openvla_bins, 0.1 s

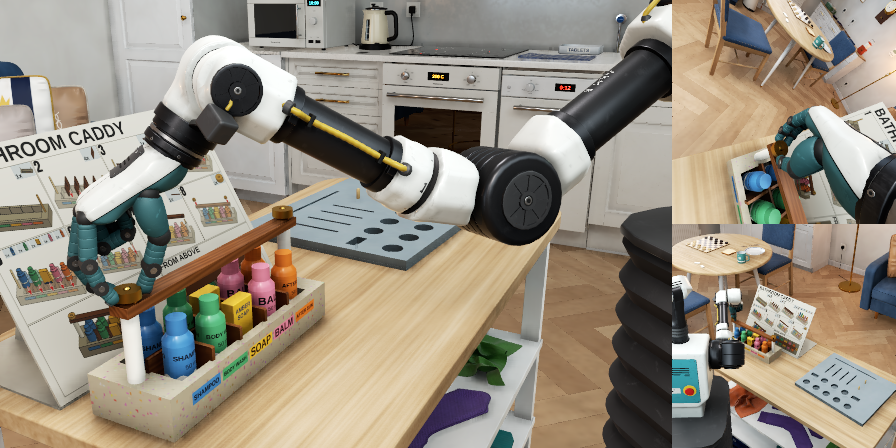R -204 61 677, 1 95 32, -95 10 -29, 17, tips 9 31 124, 25 62 125, 6 63 125, -10 43 56, -22 42 51. Base. Camera 429, -1 -95 -32

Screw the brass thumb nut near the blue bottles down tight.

128 128 128 128 133 129 4 129 128 128 128 128 128 128 128 128 128 128 128 128 128 128 128 128 128
